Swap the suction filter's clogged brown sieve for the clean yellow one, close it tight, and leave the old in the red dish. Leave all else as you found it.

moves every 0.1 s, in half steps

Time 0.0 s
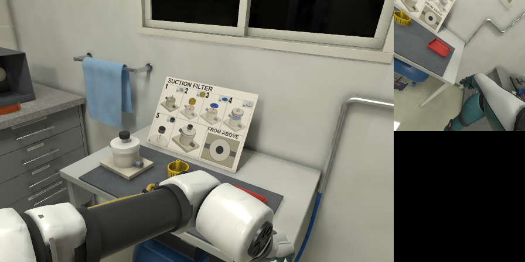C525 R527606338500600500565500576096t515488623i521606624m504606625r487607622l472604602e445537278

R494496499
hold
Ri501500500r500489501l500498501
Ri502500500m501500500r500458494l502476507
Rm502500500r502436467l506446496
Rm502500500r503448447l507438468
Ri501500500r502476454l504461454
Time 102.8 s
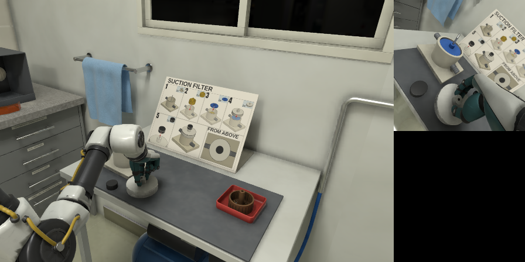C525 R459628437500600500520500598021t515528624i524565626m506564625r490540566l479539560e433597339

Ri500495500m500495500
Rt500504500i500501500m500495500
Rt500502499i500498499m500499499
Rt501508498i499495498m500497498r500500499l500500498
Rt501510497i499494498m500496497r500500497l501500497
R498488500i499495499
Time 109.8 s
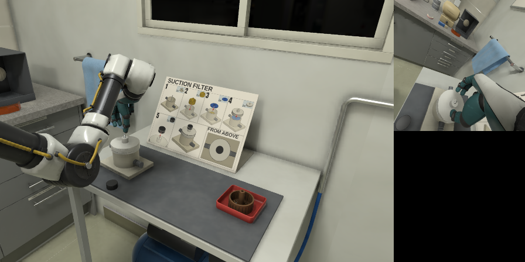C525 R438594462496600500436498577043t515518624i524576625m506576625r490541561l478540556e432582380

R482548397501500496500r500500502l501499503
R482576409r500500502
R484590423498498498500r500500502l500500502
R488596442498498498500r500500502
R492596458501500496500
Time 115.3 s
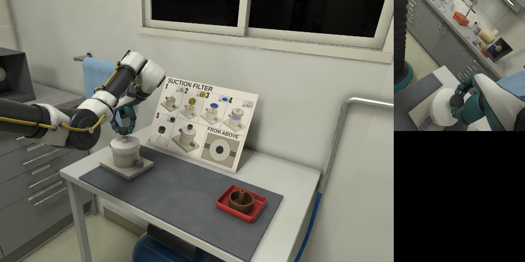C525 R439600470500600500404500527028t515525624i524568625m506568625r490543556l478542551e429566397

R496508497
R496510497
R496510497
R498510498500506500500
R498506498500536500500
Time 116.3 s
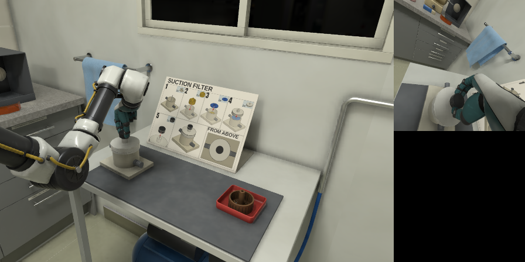C525 R439603470499600500458500591027t514525624i524567625m506568625r490543556l478542551e425584383

R498500498500614498500
R498500498498614498500
R498500498498614500500
R498500498498616500500
R499500496498616498500
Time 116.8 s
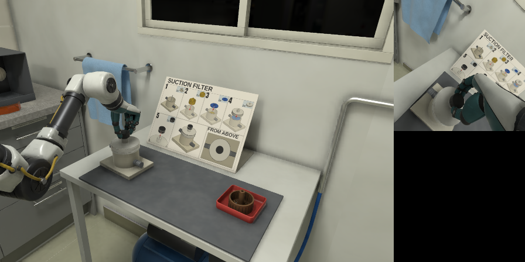C525 R439603470499600500542500591027t515525624i524568625m506568625r490543556l478542551e404590382

R499500496498614498500
R499500496498614498500
R498500498498614498500
R498500498498614498500
R499500496498614500500
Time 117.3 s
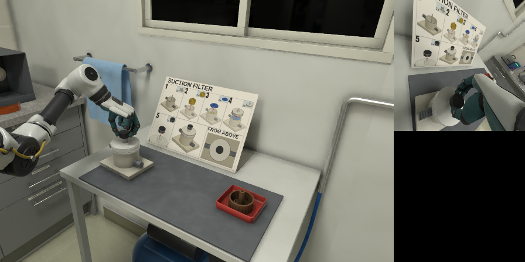C525 R439603470500600501600500508027t515525624i524567625m506567625r490543556l478542551e393582393

R499500496498614500500
R498500498498610500500
R499498496498584500500
R499498494498544500500
hold
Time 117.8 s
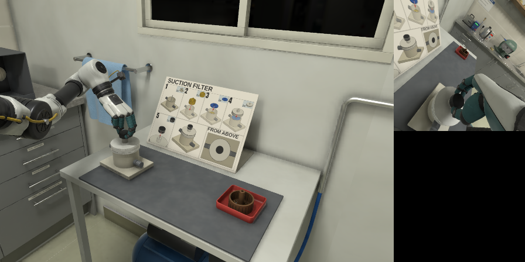C525 R439603470500600500584500446027t515525624i524567625m506567625r490543556l478542551e397565406

hold
R499498496500502500500t502515496m501495498
R498498498500500500500t501507499i499496499m500497499
R496496497500498500500t499500500i500501500m500501500
R496496497500494500500t500498500i500503500m499502500
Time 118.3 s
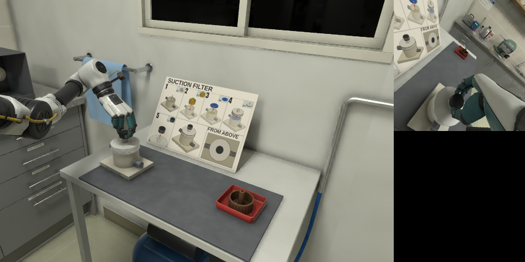C525 R439603469500600500584500446030t515523624i524568625m506568625r490543556l478542551e397565406

R496496497500484500500t500496500i500504500m500505500
R496496499500452500500i500504500
R496496499500418500500t500497500
R497496495500398500500t500499500i500503500m500503500r500498504l500499504
R497496495500390500500r500499504l500499503
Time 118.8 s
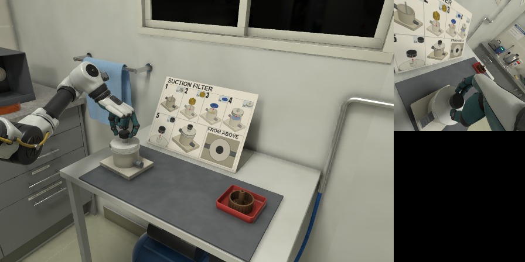C525 R439603469499600500600501500039t515519624i524573625m506573625r490542558l478541553e393577397

R499496496500390500500r500498507l501498506
R498498498500388500500l500500503
R500496498502390498500r500500504l500500503
R498496498502390498500m501500500r500500502l500500502
R498496498500390500500r500500502
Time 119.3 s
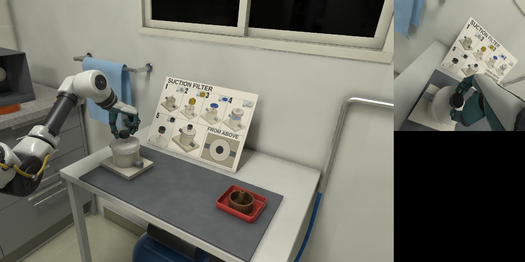C525 R439603469500600500559500581039t515520624i524574625m506574625r490541564l478540558e397589384

R498496498500388500500
R498496498500388500500r500500502l500500501
R498496498500390502500
R498496498500388502500
R498496500500388502500l501499501
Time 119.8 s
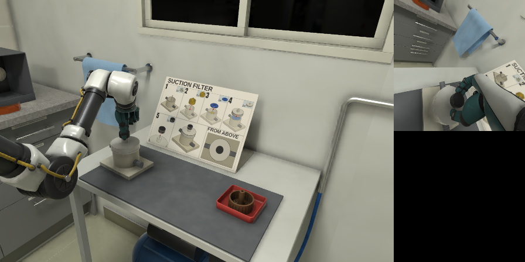C525 R439603469501600500468501595039t515520624i524574625m507574625r490541566l478540559e419588380

R498496498500388502500
R500496498500390502500
R500496498500392502500
R498494500498398502500
R496494497500426502500
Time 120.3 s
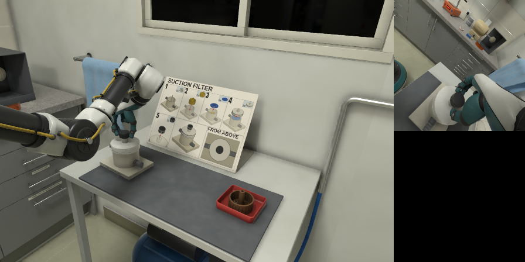C525 R440603469501600500409501541039t515519624i524574625m507574625r490541566l479539560e429571394

R496494497500462502500
hold
hold
hold
hold
hold
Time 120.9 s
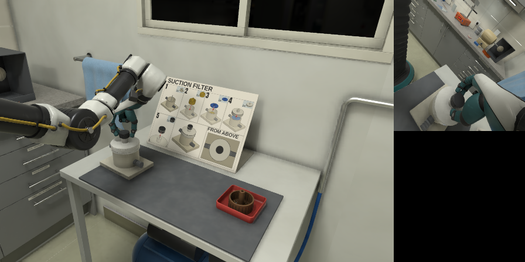C525 R440603469500600500403500525039t515520624i524574625m507574625r490541566l479539560e428566397

hold
R498496500
hold
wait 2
R496498497t500505500i500495500m500496500
R496498497500502500500
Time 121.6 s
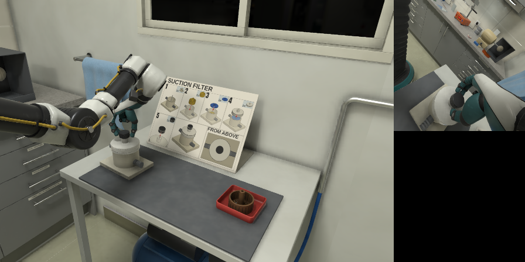C525 R440603470500600500403500526038t515520624i524573625m507573625r490541566l479539560e428566398

R496498497500504500500m500496500
R498496498500504498500t500504500i500495500m500496500
R498496498500508498500i500498500m500496500
R498496498500520500500t500504500i499500500m499500500
R498498498500550500500t500505499i499497499m499498499r500500499l500500499
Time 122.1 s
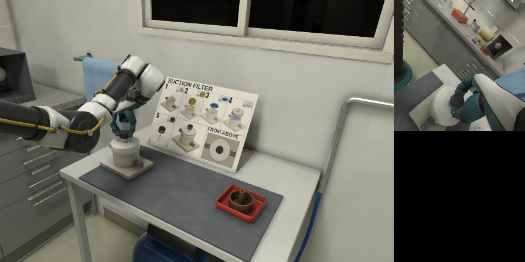C525 R439603470500600500405500532030t515525625i524569626m507570625r490541566l479539560e428568396

R498498498500582500500t501511497i499494498m499495498r500500497l500500498
R497498495500606500500t501516496i499490498m500491497l501500497
R496498497500618500500t501515496r500500497
R496496497500620500500t501515496i499490498m500491497r500500497l501500497
R496496499500622498500
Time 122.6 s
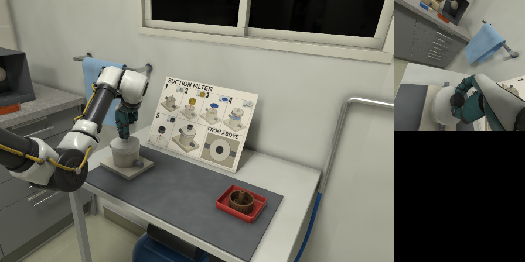C525 R439603469499600499462500593027t515527624i524569625m506569625r490541563l480539556e423586381

R496498499500622498500r500500497l500500498
R498496500500622498500i498491498r500500497l500500498
R498496498500622498500
R498496498498620498500r499501497l500501498
R498496500498622498500
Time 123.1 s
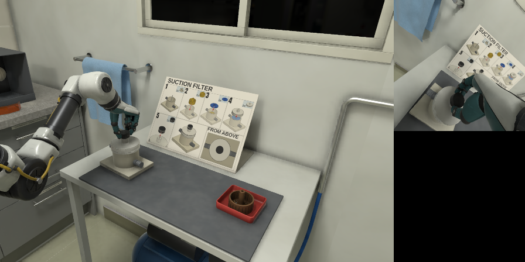C525 R439603469499600500561501580027t515526624i524568625m506569625r490541559l479539553e399590383

R498496500498622498500
R498496498498622498500r500501498l500501499
R498496498498622498500
R498496498500618498500
R498496498500610498500m500493498r500501499l500501499
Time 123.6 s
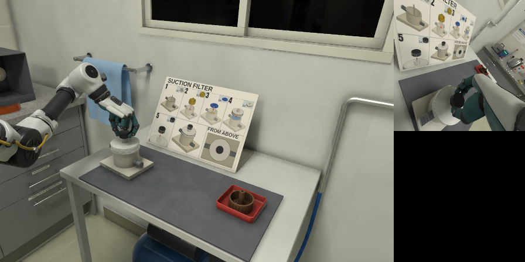C525 R439603470500600500599500488027t515526624i524568625m506569625r490542556l478541552e393576398

R498496498500588500500
R498496498500552500500
hold
R499496496
hold
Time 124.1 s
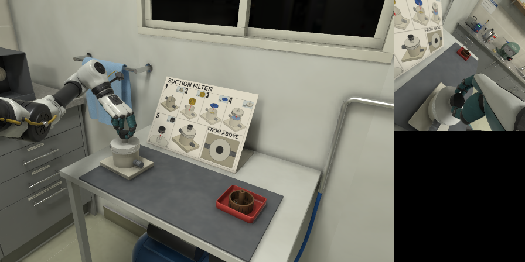C525 R439603470500600500586500450027t515526624i524568625m506569625r490543556l478542551e396566405

Rt502513497i499493498m500494498
R498494498500498500500t500505499i500498499m500498499
R498494498500496500500t500499500i500501500m500501500
R498494498500492500500t500497500i500503500m500503500
R498494498500484500500t500496500i500505500m500505500
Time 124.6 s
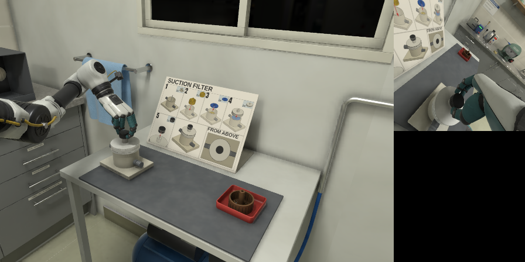C525 R439603470500600500588500453032t515523624i524570625m506570625r490543556l478542551e396567405

R496496497500454500500t500495500i500506500m500505500r500498503l500499501
R496498497500418500500i500504500m500503500r500498506l501498505
R497498495500394500500t500498500r500499505l500499504
R497496495500382500500r500500503l500499503
R498496498500378498500r500500502l501498503
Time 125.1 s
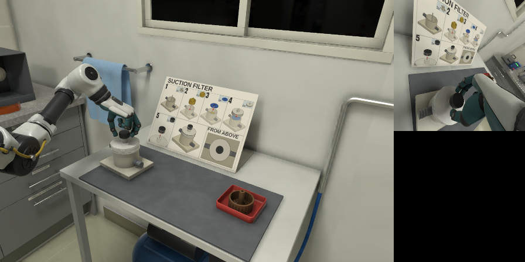C525 R439603469499600499596501528040t515519624i524575625m507574625r490541561l478540555e393582393

R500496498502378498500r500500502l501498503
R500496498502376498500r500500502
R498496498500376500500r500500502
R498498498500378500500r500500502l500501501
R498496498500376500500r500500502
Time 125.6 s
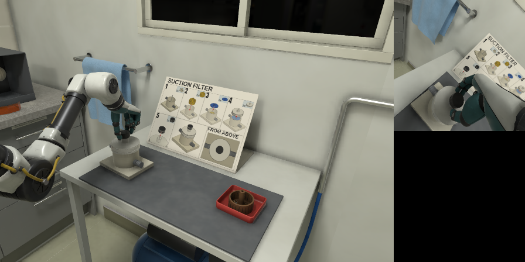C525 R439603469501600499524500597040t515519624i524575625m507574625r490541565l479538558e405590381

R498496498500376502500r500500502l500501501
R498496500500378502500l500500501
R498496500500378502500
R498496500499376504500
R498494498499384504500
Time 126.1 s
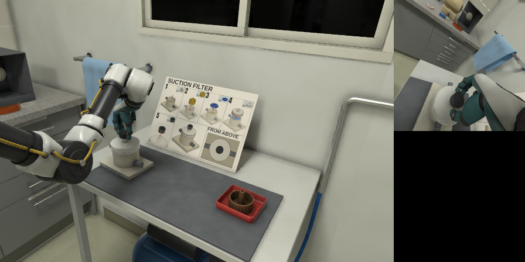C525 R440603470501600500428501569040t515519624i524575625m507574625r490541566l478539559e426581385

R498494498499396504500
R498494498500412502500
R496494497500444502500
R497494495500478500500
hold
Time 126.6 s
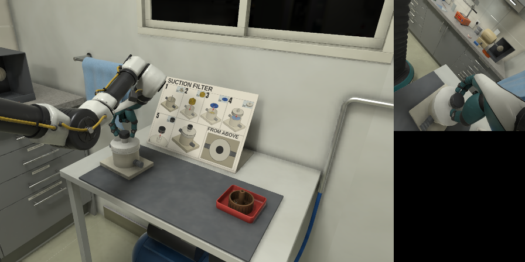C525 R440603470500600500403500526040t515519624i524575625m507574625r490541566l478539559e428566397

hold
hold
R498496500
Rt500505500i499495500m500496500
hold
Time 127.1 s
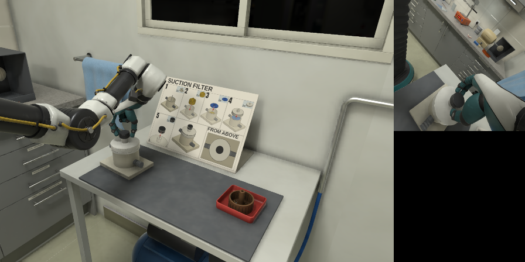C525 R440603470500600500403500526036t515521624i524572625m506573625r490541566l478539559e428566398

R496498497500502500500t500505500m500496500
Rt500504500i500495500m500496500
R498498498500504500500t500504500m500496500
R498496498500510500500t500501500i501500500m499500500
R498496498500522500500t501507498i500498499m500498499r500500499l500501499
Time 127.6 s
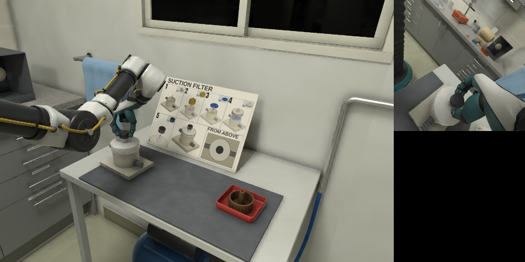C525 R440603470500600500405500531031t515524625i524569626m506570625r490541566l478539559e428567397

R498498498500554500500t501514496i499494498m500495498r500500497l501500497
R498498498500586500500t502517495i498492498m500492497l501501497
R497496495500606498500t502515496r500500497
R496496497500616498500t502515496i498491498m499491497r500500497l501501498
R496496499500620500500l500500498
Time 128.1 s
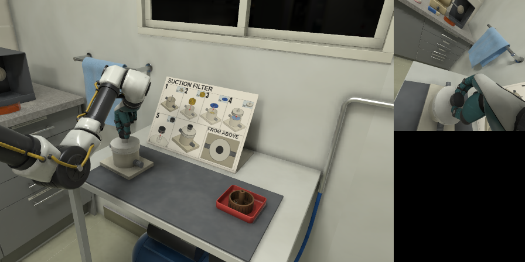C525 R440603469500600499455501589028t515526624i524569625m506569625r490541562l479540556e425583383

R496496499502622500500m500492498r500500497l500500498
R496496499500622498500t501515496i499491498r500500497l500500498
R496496499500622498500
R496496499500622498500r500501497l500501498
R498496500498620498500
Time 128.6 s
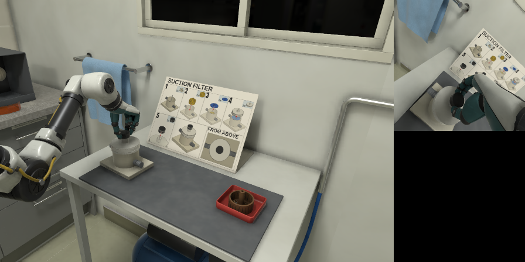C525 R439603469499600501554500584028t515526624i524569625m506569625r490541558l479540553e402591382

R498496500498622500500
R498496500498622500500r499501499l500501499
R498496500498622498500
R498496500498620498500
R498496500498618498500r500501499
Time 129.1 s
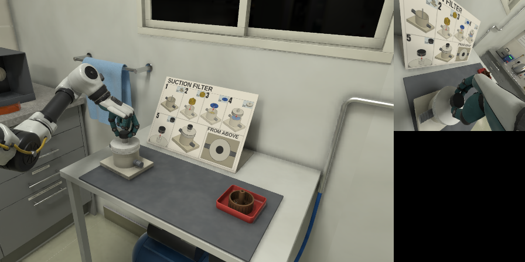C525 R439603470499600500600501497028t515525624i524568625m506568625r490542557l478542551e393580395

R498496500498612500500
R500494498500586500500
R499494496500546500500
hold
hold
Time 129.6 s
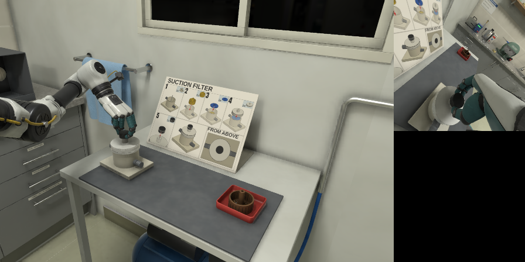C525 R439603470500600500587500450028t515525624i524568625m506568625r490543556l478542551e396566405

Rt502511498i499495499m500496499
Rt501509498i499496499
Rt500503500i500499500m500499500
R498496498500498500500t500499500i500501500m500501500
R498496498500492500500t500497500i500503500m500503500
R498496498500482500500t500496500i500505500m500505500
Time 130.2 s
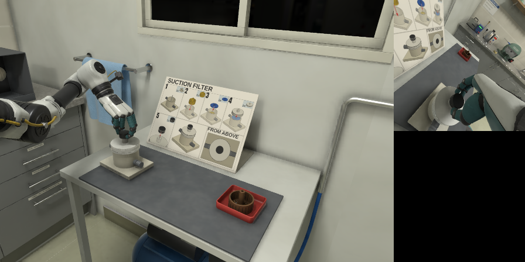C525 R439603470500600500588500453033t515522624i524570625m506570625r490543556l478542551e396567405

R496498497500448500500i500504500
R496498497500414500500
R497498495500394500500i500501500r500498503l500499503
R497496495500390498500i500501500m500501500r500498506
R498496498500388498500r500498506l501498506
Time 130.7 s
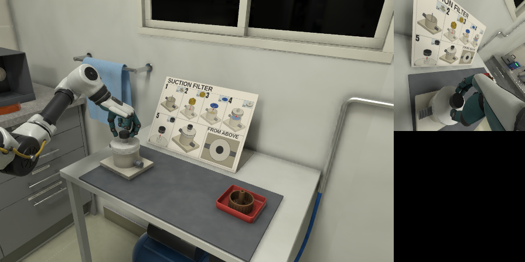C525 R439603469500600500596501527039t514519624i524574625m506574625r490541560l478541554e393582393

R498496498500388498500r500500502
R500496498502388500500r500500502l500500503
R498498498502388500500r500500502l500500502
R498498498500388500500l500500502
R498496498500388500500r500500502
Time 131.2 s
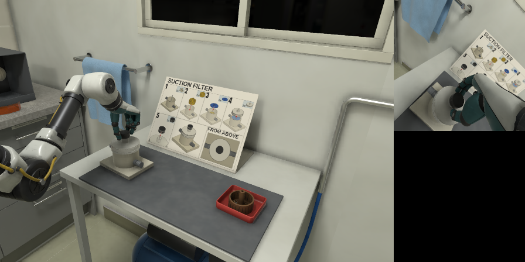C525 R439603469500600500534500594040t515519624i524574625m506574625r490540564l478540559e403591382

R498496498500388500500r500500502
R498496498500388502500r500500502
R498496498500388502500
R498496500500388502500
R498496500500388502500
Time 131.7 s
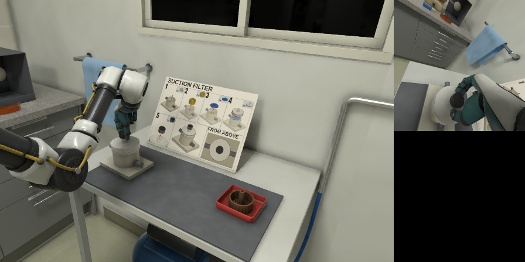C525 R439603469501600500450500587040t515519624i524574625m506574625r490540566l478540559e424584383

R498494498500396502500
R498494498500430502500
hold
hold
hold
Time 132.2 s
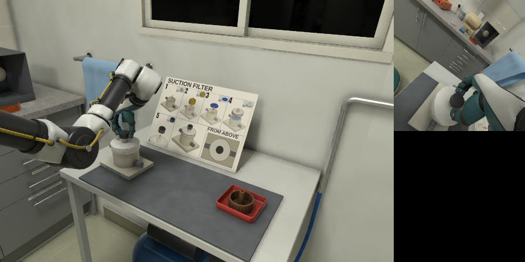C525 R439603470500600501415500552040t515519624i524574625m506574625r490540566l478540559e429575391

hold
R498496498
Rt500505500i500495500m500495500
hold
R498498500500502500500t500505500i500495500m500495500
Rt500505500i500495500m500495500
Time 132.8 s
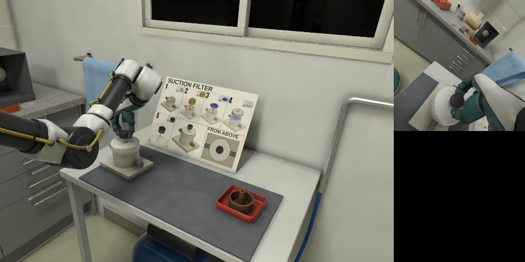C525 R440603469500600500415500553032t515523624i524570625m506571626r490540566l479540559e429575391

R498498498500504500500t500501500i499500500m500499500
R498496498500508500500t501506499i499497500m500497499r500500499
R498498498500520500500t501513497i499494499m500494498r500500497l500500498
R498498498498556500500t502517495i499491497m500491496l501500497
R496498497498594500500r500500497
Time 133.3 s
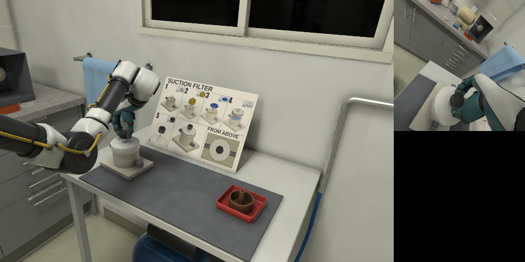C525 R440603470500600500425500567028t515526624i524569626m507569625r490540564l479540558e428578387

R496498497500618500500t501517496i499490498m499490497r500500497l501501498
R496496497502622498500i499490498l500500498
R496496497500622498500r500500497l500500498
R496496497500622498500l500500498
R498498500500622498500t502517495r500501497l500501498
